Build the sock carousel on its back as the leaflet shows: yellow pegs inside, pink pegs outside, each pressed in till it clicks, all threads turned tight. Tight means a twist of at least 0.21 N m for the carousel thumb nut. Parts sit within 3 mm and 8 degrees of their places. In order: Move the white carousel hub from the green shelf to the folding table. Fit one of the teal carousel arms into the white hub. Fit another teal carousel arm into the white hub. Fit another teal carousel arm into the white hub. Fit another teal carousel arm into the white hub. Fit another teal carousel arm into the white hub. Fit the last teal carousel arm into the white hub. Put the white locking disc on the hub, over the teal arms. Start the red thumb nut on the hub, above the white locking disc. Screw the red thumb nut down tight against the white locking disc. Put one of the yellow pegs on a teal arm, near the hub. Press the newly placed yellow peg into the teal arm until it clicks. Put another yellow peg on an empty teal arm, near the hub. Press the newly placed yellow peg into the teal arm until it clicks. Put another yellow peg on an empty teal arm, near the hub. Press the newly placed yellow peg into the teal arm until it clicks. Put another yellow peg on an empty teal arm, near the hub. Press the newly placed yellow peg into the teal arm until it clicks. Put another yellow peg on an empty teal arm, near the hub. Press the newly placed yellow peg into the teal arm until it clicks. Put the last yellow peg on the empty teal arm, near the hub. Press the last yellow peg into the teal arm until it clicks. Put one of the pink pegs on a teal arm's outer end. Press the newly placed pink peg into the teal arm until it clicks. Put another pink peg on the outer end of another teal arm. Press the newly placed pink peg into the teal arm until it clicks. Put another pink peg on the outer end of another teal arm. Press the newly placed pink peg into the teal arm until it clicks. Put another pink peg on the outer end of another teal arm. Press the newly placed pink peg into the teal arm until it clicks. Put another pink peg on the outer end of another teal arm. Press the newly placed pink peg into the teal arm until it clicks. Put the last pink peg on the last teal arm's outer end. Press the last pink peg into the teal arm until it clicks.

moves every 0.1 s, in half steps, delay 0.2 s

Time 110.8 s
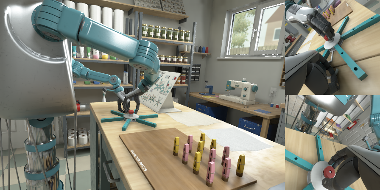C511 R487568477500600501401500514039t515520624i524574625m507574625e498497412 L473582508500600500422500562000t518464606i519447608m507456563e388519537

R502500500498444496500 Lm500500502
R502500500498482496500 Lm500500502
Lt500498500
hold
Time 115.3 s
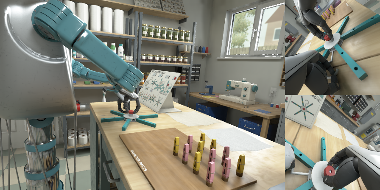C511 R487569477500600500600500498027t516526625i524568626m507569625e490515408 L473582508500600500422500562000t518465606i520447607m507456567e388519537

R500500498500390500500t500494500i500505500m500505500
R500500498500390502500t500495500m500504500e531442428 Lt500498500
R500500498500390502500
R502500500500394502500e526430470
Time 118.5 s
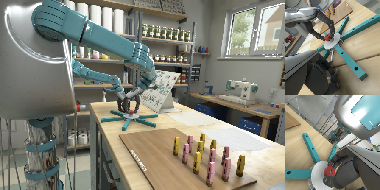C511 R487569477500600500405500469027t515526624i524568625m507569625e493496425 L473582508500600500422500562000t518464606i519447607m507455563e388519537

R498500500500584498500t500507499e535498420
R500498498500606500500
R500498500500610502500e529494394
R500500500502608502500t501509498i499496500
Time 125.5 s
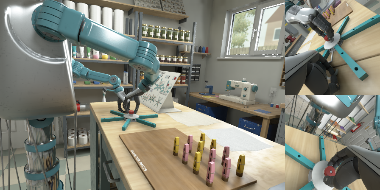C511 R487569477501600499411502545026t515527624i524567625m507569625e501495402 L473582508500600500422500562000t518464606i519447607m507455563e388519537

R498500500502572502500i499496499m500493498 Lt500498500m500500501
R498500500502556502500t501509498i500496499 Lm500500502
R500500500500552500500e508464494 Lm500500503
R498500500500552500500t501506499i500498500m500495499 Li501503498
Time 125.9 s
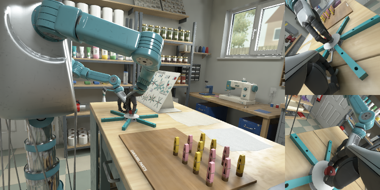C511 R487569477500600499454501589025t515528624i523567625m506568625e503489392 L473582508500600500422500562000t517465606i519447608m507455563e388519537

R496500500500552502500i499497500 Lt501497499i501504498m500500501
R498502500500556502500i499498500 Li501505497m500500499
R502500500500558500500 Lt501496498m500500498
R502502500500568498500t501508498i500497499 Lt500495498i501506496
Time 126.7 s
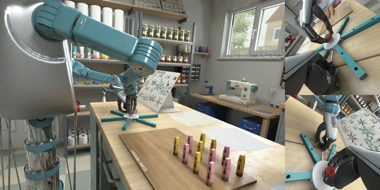C511 R486569477499600499546501589025t516528624i524567625m506568625e499502390 L473582507500600500422500562000t517464606i519447608m507455563e388519537

R502500500500610498500
R502500500498610498500
R500502500498610500500e451544586
R498500500498588500500t500508498i499497499
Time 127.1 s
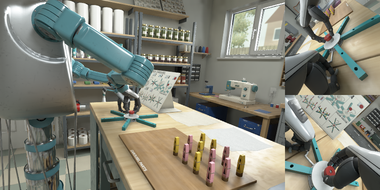C511 R487569477499600501596501527025t516527624i524567625m507568625e491514405 L473582507500600500422500562000t517464606i519447608m507455563e388519537

R498500498498546500500t500509498i499496499
Rt500508498i499497499
Rt500507499i499498500m500496499
Rt500508498m500495498
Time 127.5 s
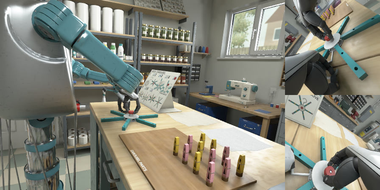C511 R487569477499600501597501475025t516527624i524567625m507568625e485518414 L473582508500600500422500562000t517464606i519447608m507455563e388519537

Rt500505499i500499500m500497499
R502500500500500500500t500501500i500499500m500499500
R502500500500482500500t500499500i500501500m500501500
R502500500500440500500t500499500i500502500m500502500
R500502500500406500500t500498500i500503500m500503500e545462432
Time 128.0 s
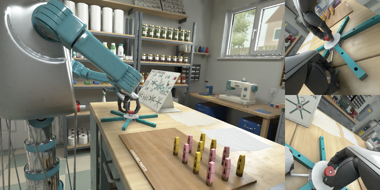C511 R487569477499600500598501480027t516525625i524567626m507568625e486518413 L473582508500600500422500562000t517464606i519447608m507455563e388519537

R500500500500394500500t500498500i500503500m500503500
R500500500500394500500t499495500i500505500m500504500
R500500500500394500500e537446424 Lt501496499i501505497
R498500500502394502500t499497500 Lt501495498i501506496
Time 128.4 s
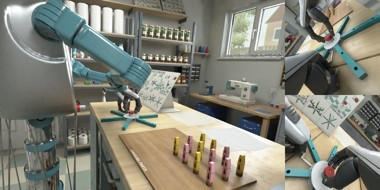C511 R487569477500600499587501550034t516522625i524571626m507571625e495510398 L473582508500600500422500562000t517464606i519447607m507455563e388519537

R498498498502394502500
R500498498500398502500e524434472
R500498500500410502500 Lt501496499i501505497
R500498502502420502500 Lt501497499
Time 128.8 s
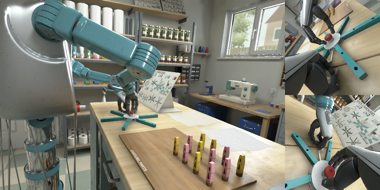C511 R487569477500600499536501593039t515520625i524573626m507573625e499501389 L473582508500600500422500562000t518464606i519447607m507455563e388519537

R500498502502432502500 Li501504497
R504498502502444502500
R504498502500452500500 Lt500496499i501505497
R504498502500454500500e496518508 Lt500497499
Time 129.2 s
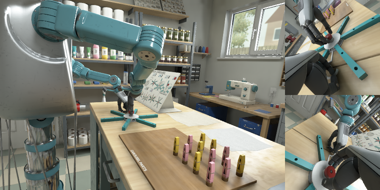C511 R487569477500600499476501597039t515520625i524574626m507573625e504485393 L473582508500600500422500562000t518464606i519447607m507455563e388519537

R500500502500448500500e490550498 Lt500496499
R500502498500430500500e484566508 Lt501497499i501504497
R500500500500414500500 Lt501498500i501503498m500500501
R500500500500404502500 Lm500500502
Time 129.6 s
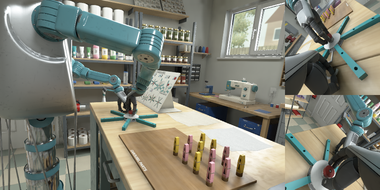C511 R487569477501600499439501579039t515520625i524574626m507573625e502493395 L473582508500600500422500562000t518464606i519447607m507455563e388519537

R498500502500398500500 Lt500497499i500504498
R498500500500396500500 Li500505497m499500500
R500500500500396498500e471492604 Lt500496498i501505497
R502500500500394498500 Lt500495498i501506496
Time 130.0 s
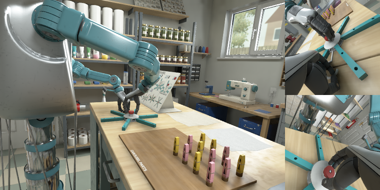C511 R487569477499600500402499518039t515520625i524574626m507573625e497498412 L473582508500600500422500562000t518464606i519447608m507455564e388519537

R504500502500394496500 Lt501495498m500499499
R502500500498394496500 Lt501496499i501505497
R504500500498400496500e461482568
R504500500498434496500
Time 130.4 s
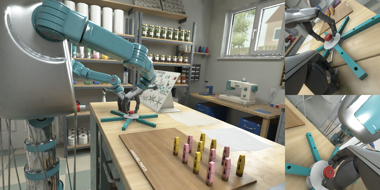C511 R487569477499600501418499443039t515520625i524574626m507573625e489496431 L473582508500600500422500562000t518464606i519447607m506455563e388519537

R504500500500474496500
hold
hold
Lt500495498
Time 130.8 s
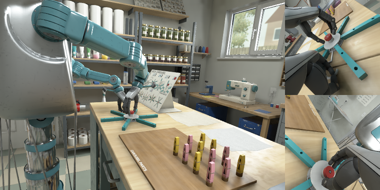C511 R487569477500600501438500422039t515520625i524574626m507573625e486494436 L473582508500600500422500562000t518464606i519447607m506454563e388519537

Li501506496
Rt500507500i500494500m500495500 Lt500498499i501503498
R500500500500498500500t500512500i500489500m500489500 Li501504497m500501501
Rt500505499i500498499m500498499 Lt501497499
R500500500498498500500t500507498i500498499m499498499 Li501504498
Rt501511497i499497499m499497498 Lt500498500i500503499
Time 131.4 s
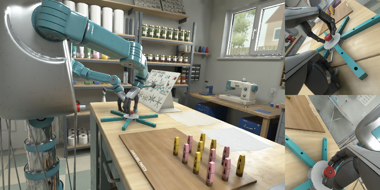C511 R487569477500600500438501421027t515525625i524567626m507568626e486494436 L473582508500600500422500562000t518465606i519447607m506455563e388519537

R500500500500502500500t501510498 Lm500500501
R500500500500524500500i499495499m500495498 Li500503498
R500500498500566500500m500494499 Lt501497499i501504497
R500500498502598500500t501509498e542504436 Lt501496499i501505497
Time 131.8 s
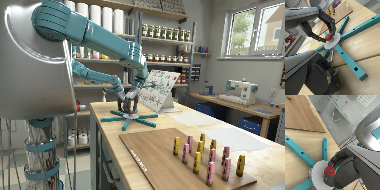C511 R487569477500600500438500421026t515527624i524568625m506569625e486494437 L473582508500600500422500562000t517465606i519447608m506456564e388519537

R502500498502610500500 Lm500500499
R502500500500614500500 Lt500495498i501506496
R500500500500614502500e543500394 Li501505497
R500498500502592502500 Li501506496m500499499
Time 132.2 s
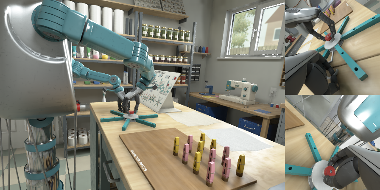C511 R487569477501600500402501483025t515527624i523567625m506568625e495496419 L473582508500600500422500562000t518464606i519447608m506456564e388519537

R500498500502548502500 Lt501495498
hold
Lt501496499i501505497
R500500500500500500500 Lt501497499i501504497
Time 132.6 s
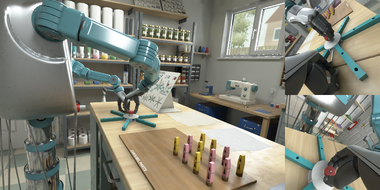C511 R487569477500600500406500535025t515527624i523567625m506568625e499495407 L473582507500600500422500562000t517464606i519447607m506455563e388519537

R500500500 Lt501496499i501505497
Lt501495498
L502502500500502500500t500498500i500503498
L506502502500506500500i501504498m500501501
R500500502 L510500504500508500500t501497499i501504497
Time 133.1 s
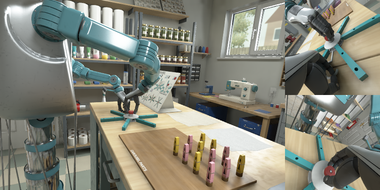C511 R487569477500600500406500535025t515527624i523567625m506568625e499495407 L473582508500600500422500563000t518464606i519447607m506455563e388519537

L510502504500508500500t501496499
L508502502500508500500t501497499
Rt499509498i500495499 Lt500496499m500499499
Li501505497
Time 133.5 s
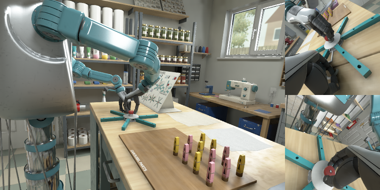C511 R487569477500600500406500535025t516527624i523567625m506567625e499496408 L475582508499600500426500567000t518465606i519447607m506456564e391518535

Lt500495498
hold
L500500500500498498500
L496500498500494498500
L492502496500490500500t501496498
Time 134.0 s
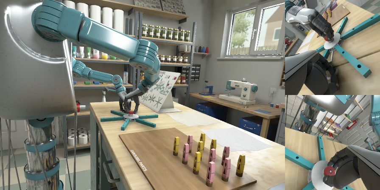C511 R487569477500600500406500535025t516527624i524566625m506567625e499496408 L475582508500600500426500567000t518464606i519447607m506455563e391518536

L488502496500490500500t500498499i500503498
L490502496500492500500t500497499m500501501
Lt501496499i501504498
Li501505497
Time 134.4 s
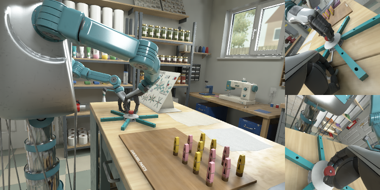C511 R487569477500600500406500535025t515527624i524566625m506567625e499496408 L473582508500600500422500562000t517465606i519447607m506455563e388519537

Lt501495498m500500499
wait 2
R500502500500498500500
R500504500500510500500
R500504500500538500500
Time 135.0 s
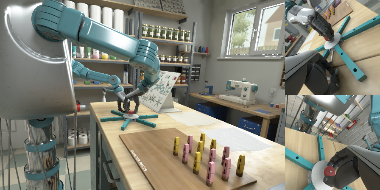C511 R487569477500600500406500535025t515527624i524566625m506567625e499496408 L473582508500600500422500562000t517465606i519447607m506455563e387519537

R500504500500560500500t500509498i499497499m500497498
R500502498500566500500e512486446
R500502498500566500500
R500504500500566500500t501508498m500496499
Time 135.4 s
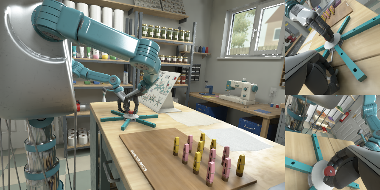C511 R487569477500600499421500561025t514527624i524566625m506567625e501494399 L473582508500600500422500562000t517465606i519447607m506455563e387519537

R500502500500564500500
R500502498500560500500
R500502498500556500500
R498502498500554502500
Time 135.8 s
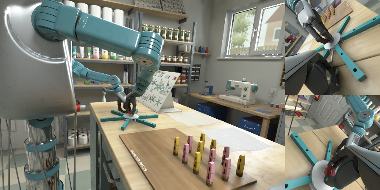C511 R487569477500600499458501591025t514527624i524567625m506568625e503489392 L473582508500600500422500562000t517465606i519447607m506455563e387519537

R498502498500556502500
R500502500500560500500
R502502500500564498500
R502502500500566500500
